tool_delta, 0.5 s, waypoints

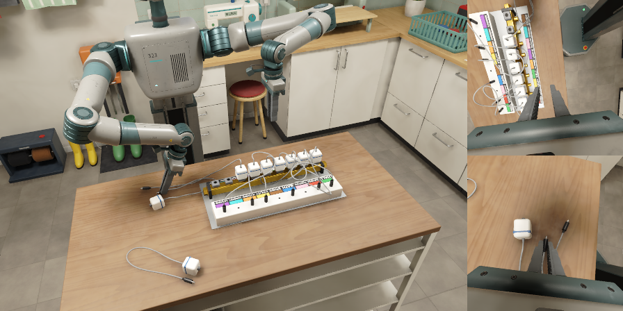R -327 927 980, -41 90 -14, -33 0 94, 11. L 116 707 1144, 0 100 -1, -26 1 96, 28. Base. Camera 949, -3 62 79, 100 5 0

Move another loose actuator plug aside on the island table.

R496561474486499531489 L500500500 B500500500
